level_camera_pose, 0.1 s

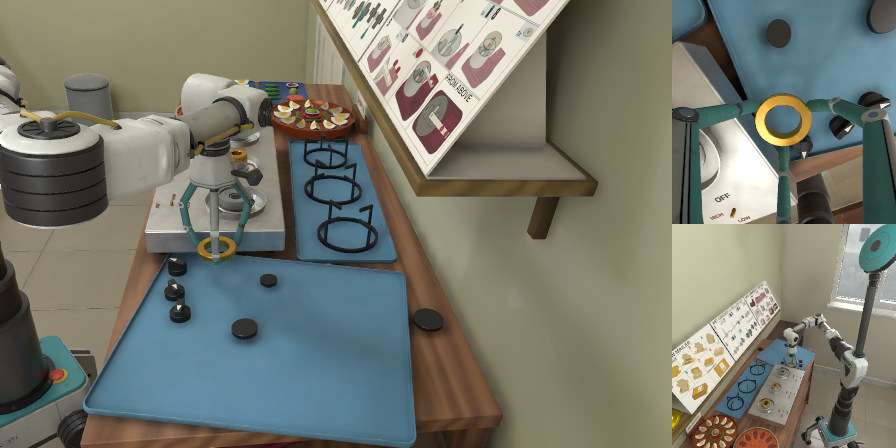R -180 603 860, 0 100 0, -77 0 -64, 68, tips 0 -41 199, 34 20 199, -36 21 199. Base. Camera 665, 4 53 85, 100 -8 0
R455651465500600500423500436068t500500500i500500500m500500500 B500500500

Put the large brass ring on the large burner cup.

R455645466500600500421500439053t500515498i482490496m520486495
